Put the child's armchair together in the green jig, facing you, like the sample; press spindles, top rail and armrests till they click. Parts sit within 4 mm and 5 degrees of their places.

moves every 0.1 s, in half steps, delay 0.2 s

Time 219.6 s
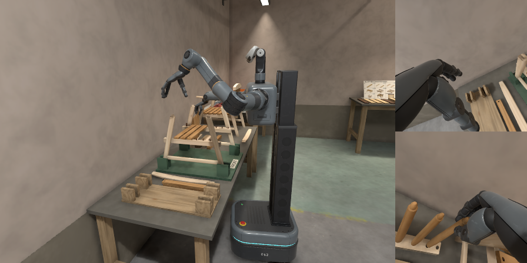C516 R499623820496600502413495550005t517537623i525561624m506556624r487555621e592575752 L468544573501600500599499484096t517513622i529394623m506393625r482393621e540548512

hold
hold
R500506500t506533482i498477489m500489494
R500514500t507539477i498473487m500487493
R500518500t508540476i498472486m500485492r500498500
R500518500
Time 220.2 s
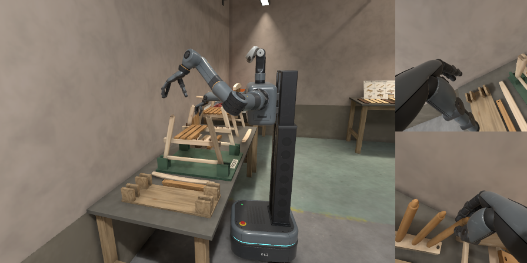C516 R499625820496600502413495550005t517537622i525561624m506556624r487555621e592576751 L468544573501600500599499484096t517513622i529394623m506393625r482393621e540548512

R501518498
R503524497t508539477i498471486
R501532498
R498538499
R501546498t507541475i498474488m500486494
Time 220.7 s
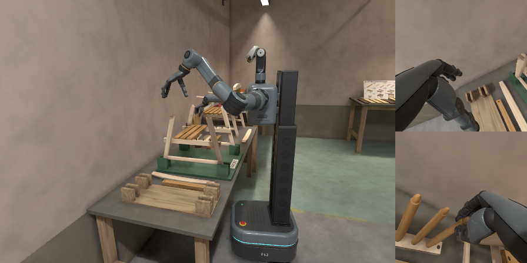C516 R499628820495600503413494550004t517538622i525561624m506556624r487553621e592577751 L468544572501600500599499484096t517513622i529394623m506393625r482393621e540548512

R501552498
R500552497
R498548499 L494500510
R498526499
R501504498
